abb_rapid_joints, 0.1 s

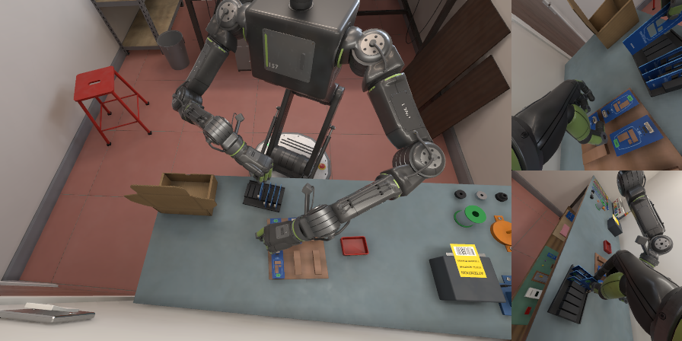R joints 52 19 -56 105 71 -71 -37, 410 70 103, 20 17 -96, -21 97 13, 0, tips 15 41 124, 17 52 125, 6 45 63, -10 42 56, -22 42 51. L joints 62 47 -68 86 86 -53 -32, 556 191 47, 9 2 -100, -50 87 -3, 29, tips 16 -16 107, 16 -77 108, 6 -43 74, -10 -41 66, -22 -39 59. Torso joints 372. Base. Camera 691 263 813, -37 -29 -88, -48 87 -8
T_ROB_R: MoveAbsJ [51.8,19.0,-55.9,105.4,71.5,-70.8,-37.1], vmax, fine, tool0;
T_ROB_R: g_MoveTo 0.0;
T_ROB_R: Set_thumb [15.5,40.7,124.0];
T_ROB_R: Set_index [16.5,52.5,125.1];
T_ROB_R: Set_middle [6.4,45.0,62.9];
T_ROB_R: Set_ring [-10.0,42.2,56.2];
T_ROB_R: Set_little [-21.9,42.0,51.0];
T_ROB_L: MoveAbsJ [62.0,46.9,-67.7,85.9,85.7,-52.9,-31.5], vmax, fine, tool0;
T_ROB_L: g_MoveTo 28.8;
T_ROB_L: Set_thumb [15.5,-16.4,106.7];
T_ROB_L: Set_index [16.3,-77.3,107.9];
T_ROB_L: Set_middle [6.0,-43.2,74.4];
T_ROB_L: Set_ring [-9.6,-40.7,65.5];
T_ROB_L: Set_little [-21.5,-39.2,59.1];
Set_torso [371.8];
Set_base [0.0,0.0,0.0];

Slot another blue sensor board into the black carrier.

T_ROB_R: MoveAbsJ [49.1,19.8,-56.1,105.7,70.1,-68.7,-36.1], vmax, fine, tool0;
T_ROB_R: Set_thumb [17.1,49.8,121.0];
T_ROB_R: Set_index [18.0,43.3,121.5];
T_ROB_R: Set_middle [6.4,44.6,62.9];
T_ROB_R: Set_ring [-10.1,42.3,55.9];
T_ROB_R: Set_little [-21.3,41.2,50.9];
T_ROB_L: MoveAbsJ [62.1,46.9,-67.7,85.8,85.7,-53.0,-31.5], vmax, fine, tool0;
T_ROB_L: g_MoveTo 28.9;
T_ROB_L: Set_thumb [14.7,-15.6,107.0];
T_ROB_L: Set_index [16.3,-77.4,107.9];
T_ROB_L: Set_middle [6.0,-43.2,74.5];
T_ROB_L: Set_ring [-9.6,-40.8,65.7];
T_ROB_L: Set_little [-21.4,-39.2,59.1];
Set_base [-0.1,0.1,0.0];
